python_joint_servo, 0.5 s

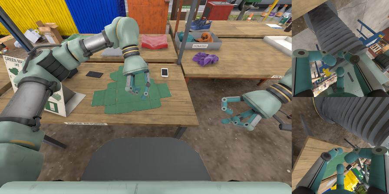R joints 69 89 -63 125 -82 97 89, 289 -307 1014, -14 60 -79, -6 79 61, 9, tips 0 0 147, 16 10 108, -17 9 108. L joints 90 21 -76 93 -91 122 -46, 365 10 1067, -60 -24 -76, 16 -97 18, 10, tips 0 0 147, 17 -10 108, -16 -9 109. Torso joints 351. Base. Head 0 50. Camera 100 -5 1381, 64 0 -77, 0 -100 0
right.servo_j([1.204, 1.547, -1.096, 2.174, -1.423, 1.690, 1.561])
right.gripper.move(0.009)
right.move_thumb(0.000, 0.000, 0.147)
right.move_index(0.016, 0.010, 0.108)
right.move_middle(-0.017, 0.009, 0.108)
left.servo_j([1.564, 0.359, -1.318, 1.617, -1.587, 2.124, -0.795])
left.gripper.move(0.010)
left.move_thumb(0.000, 0.000, 0.147)
left.move_index(0.017, -0.010, 0.108)
left.move_middle(-0.016, -0.009, 0.109)
torso.move(0.351)
base.move(0.000, 0.000, 0.000)
head.move(0.001, 0.872)

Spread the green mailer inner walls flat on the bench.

right.servo_j([1.041, 1.339, -1.269, 1.904, -0.903, 0.899, 1.336])
left.servo_j([1.266, 0.546, -1.070, 1.327, -1.007, 2.146, -0.499])
left.move_index(0.017, -0.010, 0.109)
left.move_middle(-0.017, -0.010, 0.109)
head.move(0.002, 0.871)
